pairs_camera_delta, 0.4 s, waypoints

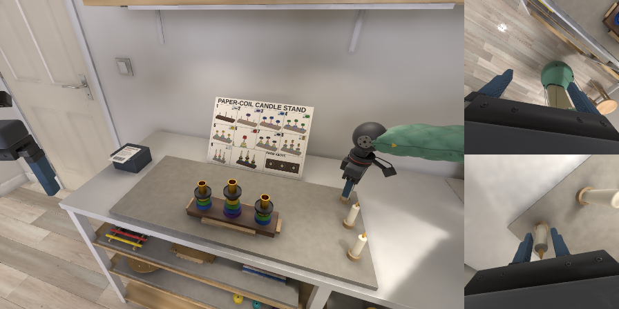R 399 123 746, 0 84 55, -67 40 -62, 36. L -377 59 380, 0 83 55, 100 -2 3, 110. Camera 585, 0 -83 -55

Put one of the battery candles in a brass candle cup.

R: position x=+0 y=-1 z=-1 rotation rx=+0.1 ry=+0.3 rz=+0.2 grip=-36 | L: position x=+0 y=+0 z=+1 rotation rx=-0.1 ry=-0.2 rz=+0.2
